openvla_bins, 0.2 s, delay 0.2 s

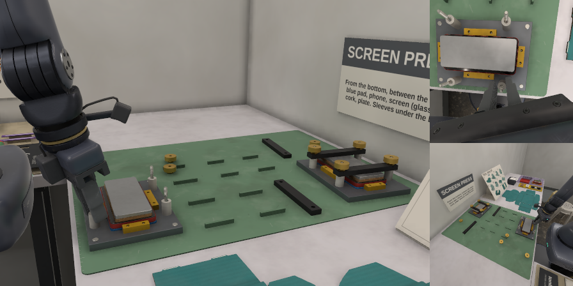R -185 102 584, 17 87 46, 67 24 -70, 20. Base. Camera 320, 1 -95 -31

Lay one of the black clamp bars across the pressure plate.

128 122 126 128 128 128 68 128 128 128
